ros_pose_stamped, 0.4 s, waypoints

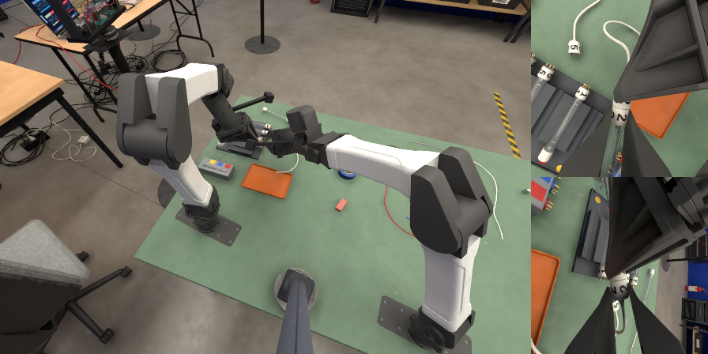R 340 249 910, 46 66 -59, 48 37 79, 20. L 332 275 909, 14 -35 -93, -88 -47 5, 17. Camera -97 31 1433, 50 25 -83, 44 -90 0
right_pose: {position: {x: 0.3398, y: 0.2486, z: 0.9099}, orientation: {x: 0.345, y: 0.823, z: 0.442, w: 0.095}}
right_gripper: {position: 0.0202}
left_pose: {position: {x: 0.3320, y: 0.2750, z: 0.9088}, orientation: {x: 0.844, y: -0.500, z: 0.151, w: 0.117}}
left_gripper: {position: 0.0167}

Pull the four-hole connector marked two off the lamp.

right_pose: {position: {x: 0.3404, y: 0.2510, z: 0.9098}, orientation: {x: 0.342, y: 0.823, z: 0.443, w: 0.096}}
right_gripper: {position: 0.0080}
left_pose: {position: {x: 0.3322, y: 0.2771, z: 0.9082}, orientation: {x: 0.846, y: -0.498, z: 0.150, w: 0.114}}
left_gripper: {position: 0.0067}
